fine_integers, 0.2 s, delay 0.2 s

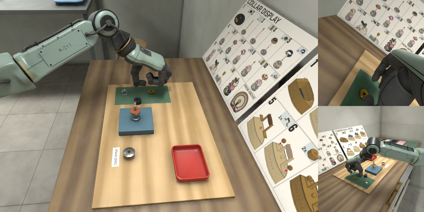R 857 261 39, 5 -1 -100, 98 -20 5, 21, tips 22 28 129, 22 84 130, 8 52 89, -13 48 79. Camera 685 -341 480, 24 72 -65, 96 -30 3
85745,26082,3887,24061,19595,533,2074,2186,2842,12858,2249,8436,13038,798,5216,8917,-1330,4822,7946

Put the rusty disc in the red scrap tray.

83163,21870,9046,24075,19598,489,2094,2191,2795,12874,2251,8443,13033,800,5217,8876,-1332,4822,7959
